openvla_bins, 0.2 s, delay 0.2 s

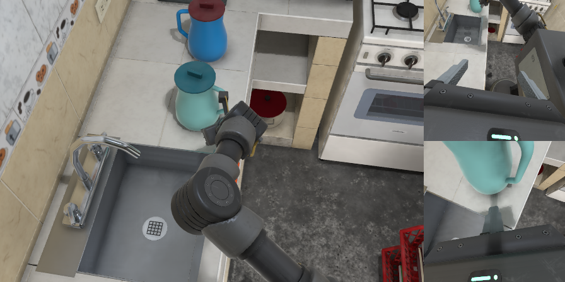R 11 -29 1222, -23 0 97, 91 -37 21, 0. L -33 524 549, 21 -35 91, 96 27 -12, 110. Camera 1482, -2 -54 -84

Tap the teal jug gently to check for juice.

128 129 133 128 128 128 1 128 128 128 128 128 128 255
